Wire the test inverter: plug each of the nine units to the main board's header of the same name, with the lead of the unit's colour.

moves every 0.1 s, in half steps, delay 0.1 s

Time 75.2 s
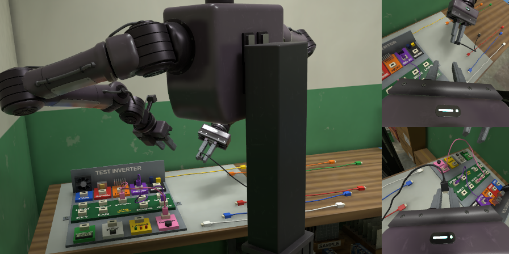C513 R501610597449558437414471543017e594516624 L478591579543569558583494445034e405527478

R441484460455532485500e471522512 L516514510518520496500
R454486468466524489500 L518518514513514497500
R470490475475516491500 L520520515507508499500
R484492487486510496500 L519520518503504500500
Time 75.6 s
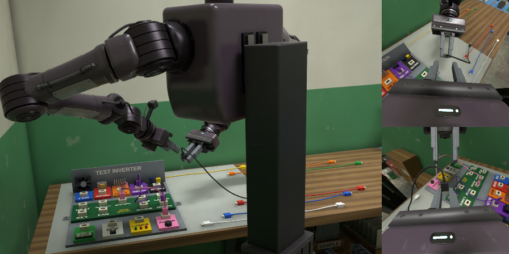C513 R489607590441544433424497565017e588522626 L481595582553561559575500434034e406531478

R496498495 L519520518
L518518516
L516516513
L509508505
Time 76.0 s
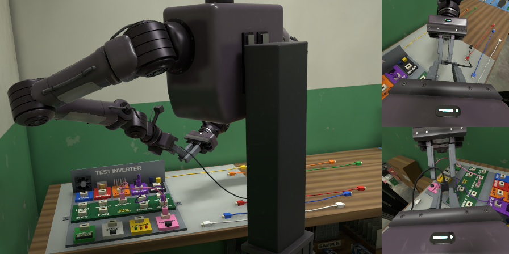C513 R487606589439542433426500567017e587523626 L486599587554560559574500433034e408535484

hold
hold
hold
L500498497502500499500
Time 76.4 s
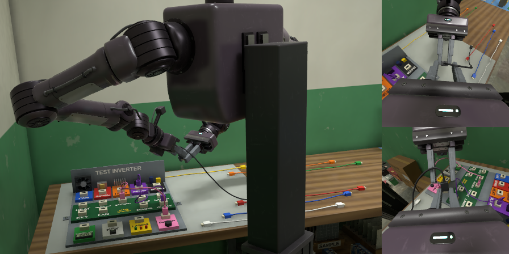C513 R487606589439542433426500567017e587523626 L486600587554560559574500433034e408536486

R500498497 L501502502
L504506505503500498500
L504506505505500496466
hold
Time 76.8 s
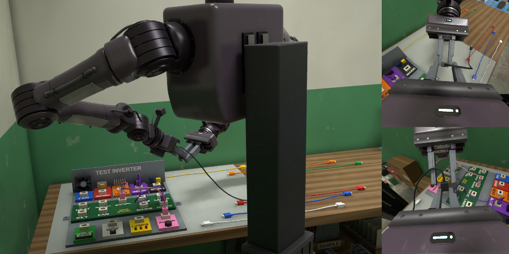C513 R487606589439542433426500567017e587523626 L487601588555559560574500433034e409537486

L500500497
hold
hold
hold
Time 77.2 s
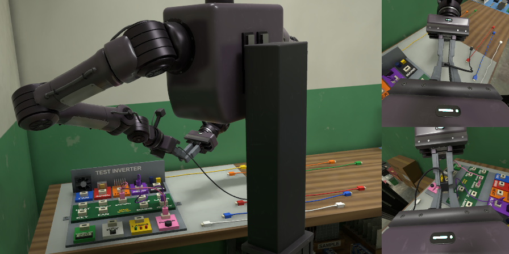C513 R487606589439542433426500567017e588523626 L487601589555558560574500433017e409538486

R500498497500500500513
hold
hold
hold
hold
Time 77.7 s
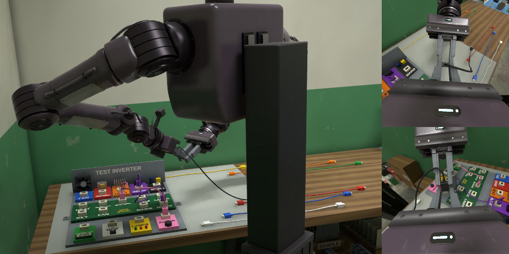C513 R487606589439542433426500567028e588523626 L487601589555558560574500433017e409538486

R500500497
R507496505 L495492494498498501500
R519486518 L483482488496496501500
R539486530504504489500 L471480502490488503500
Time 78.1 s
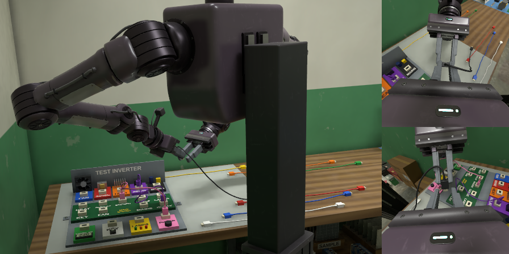C513 R488605590439542433426500567030e588522626 L486600588554559560575500434017e409537486

R561498536507510474500 L466484532480478503500e497478538
R578508541510514461530 L463488557472470504500e503478569
R589516545516518452500 L461492567471464505500e510480581
R593520544518524448500 L461498567473460508500e517484583
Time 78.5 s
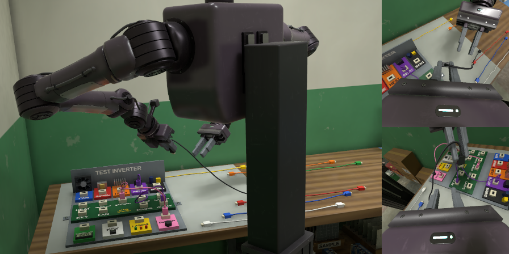C513 R503606599445560441434512574030e596514622 L478597597541570559586492449017e408533492

R593520541518526448500 L460506565476456509500e527488586
R593518541522528450500 L461516561478456507500
R595518542523530451500 L462530558481456508500
R595518542524532456500 L462538555485454510500
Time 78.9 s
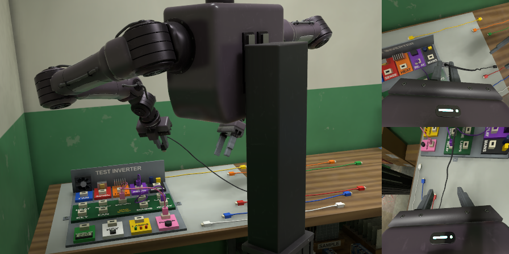C513 R524610610464585462458521588060e605505615 L469600612518582554598491482017e414531510

R594516545527532456500 L463542557486454511500
R590514543527532461500 L467546549490460510500
R582512540527532466500 L476554534493468508500
R570510531523526471500 L485558520497478505500e544518534
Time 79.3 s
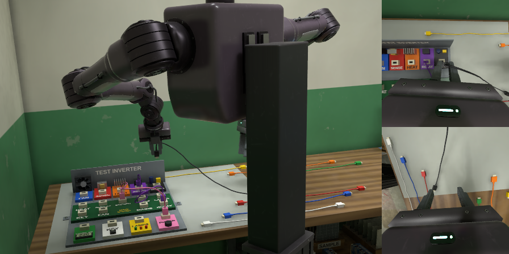C513 R545614620487598487488511599060e609500610 L462611624495588548599498514017e426534525

R553506522520520480500 L492558509500490503500
R533502512513512487500 L496558501500496500500
R514500502505504493500 L499560496
L500554497
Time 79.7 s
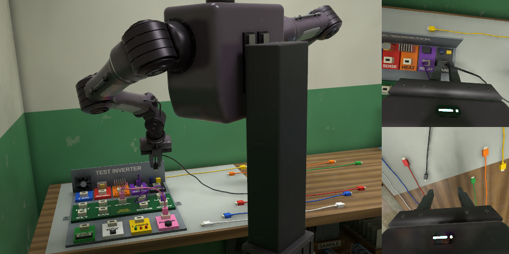C513 R555615625500600500502500600060e610498609 L460624627490588546597499523017e433538530

R500498497500500500500 L500546497
L500530497
L502512496
hold
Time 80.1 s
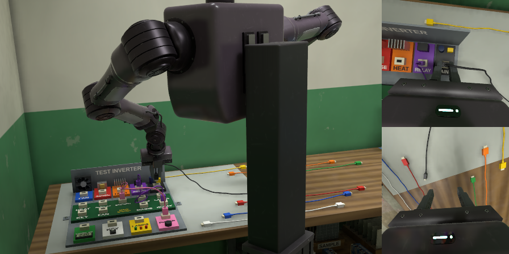C513 R555615625500600500502500600060e610498609 L460633627490588546597499522017e437543530

hold
hold
R499514483500506500470 L500506497
R500530464500512500500 L500512497
R499544447500518500500 L502512499
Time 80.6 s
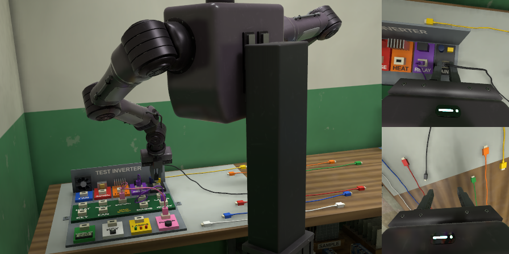C513 R555617624500600500503500600060e610498609 L460634627490588546597499522017e437543530

R499554437500522500500 L500510497
R499556434500524500500 L499510496e508498507
R499552437500522500500 L499512496
R499542450500516500500 L499518496500500500500
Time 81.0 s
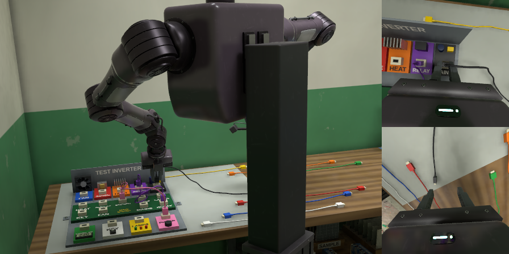C513 R555628611500600500519500598060e606503614 L460636627490588546597499522017e438544530

R501530466500512500500 L502520496
R501516482 L502522496
L502522496
R499498498500500500500 L500524497
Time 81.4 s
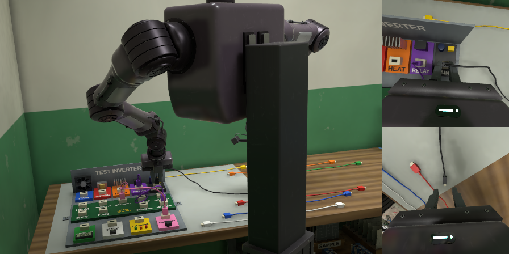C513 R555635603500600500529500596029e603508617 L460638627490588547597499523017e439545531

L500522497
L500512497
L500504497
L502502496
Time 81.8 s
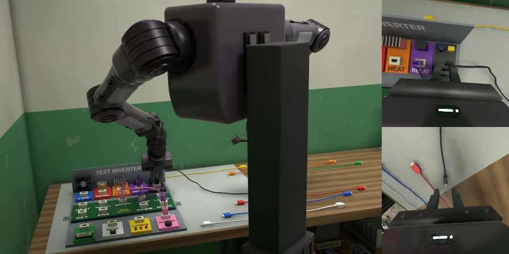C513 R555636603500600500529500596030e603509617 L460638627490587548597499523017e439545531

L502500496
hold
hold
hold
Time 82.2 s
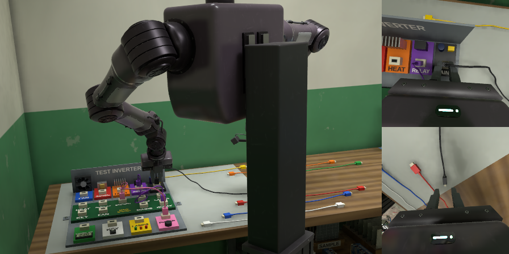C513 R555635603500600500529500596030e603508617 L460638627490588546597499522017e439545530

hold
R500520497 L500500497500500500511
R500540497501502502500 L500498497
R500550497501504502500
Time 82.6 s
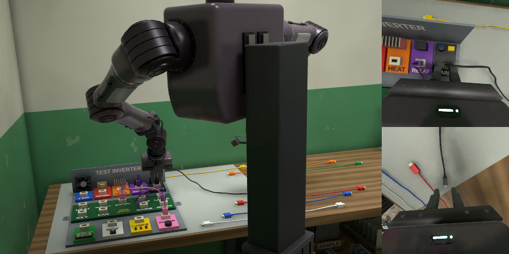C513 R555639603500600500529500596030e603510618 L460638627490588547597499523017e439545530

R500550497500504500500
R500534497 L500498497
R500514497500500500470
R500504497
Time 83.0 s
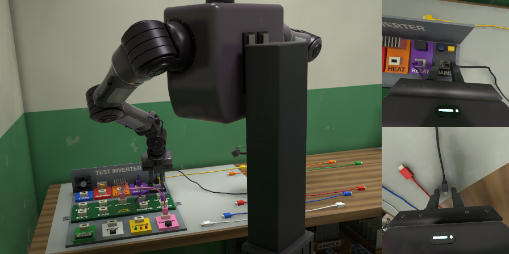C513 R555648603500600500531500595030e598517620 L460638627490588546597499523028e439545530

hold
hold
hold
hold
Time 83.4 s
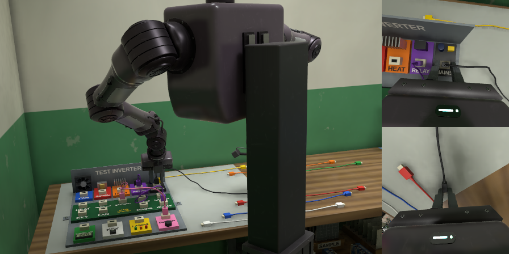C513 R555648603500600500531500595011e598517621 L460638627490588546597499523028e439545530

R500494497 L502494496
R499474496501500502500 L503478488
R492452496501500504500 L504456476500500500506
R469436494502496516500 L505434468e460474485
R444426488502492529500 L506418462e459468484
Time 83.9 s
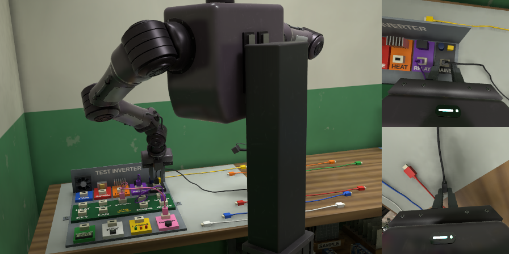C513 R554643603498600500531501595011e600513619 L460633625490588546597499522028e435543528

R428420486504490538500e537448466 L507408464e461470480
R419422488505490542500 L510406461499502496500e463472479
R409432485505488545500 L514410453499506488500e458474469
R402444483506488546500 L517414444499508483500
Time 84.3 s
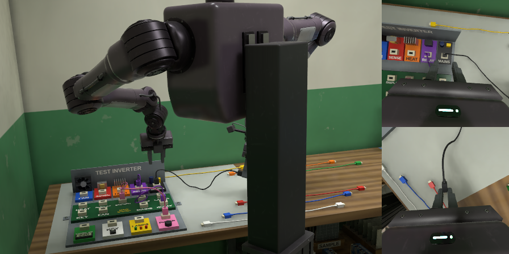C513 R539626601472596502523505597011e608502612 L462613617491588547598498522034e425536523

R394458482508490545500 L519420434500512477500
R391468481508490545500 L523426429501514472500
R390470480509490544500 L526428426502514470500
R393472480509492544500 L528432422502516470500e463490424
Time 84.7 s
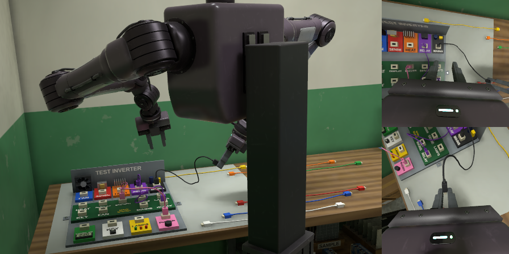C513 R515616597441581502512506599011e606505614 L466595604510588547597482514034e415533511

R398474481509494541500 L529456414502516468500e469500410
R407474482509494537500 L532484408502516468500
R426478484508496529500 L539516423503514472500
R450484488505496522500 L543542451504510476500
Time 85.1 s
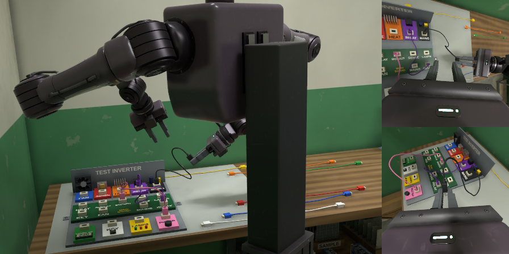C513 R493610594419559503505502600011e596519621 L472586585535582546592460502034e408534491

R475492494501498512500 L541552493502506486500
R493498498501500504500 L534550530
L526538543
L521528539
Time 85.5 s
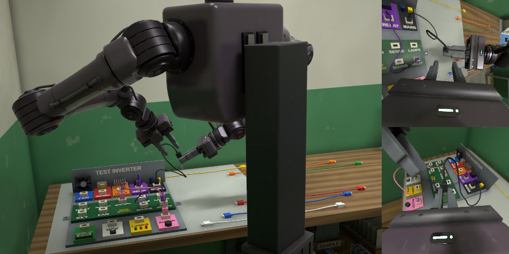C513 R485608592413550503504500600011e592524623 L480596583546576545586450497034e411542487

L514520534
L509514528
L504506515
hold
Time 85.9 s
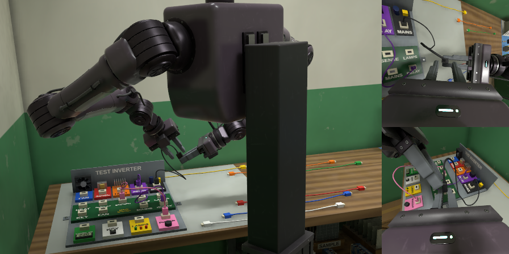C513 R485608593413550503504500600011e592524623 L484601592546577545587450497034e415545495

hold
L503504500499502498500
L505508506498506497466
hold
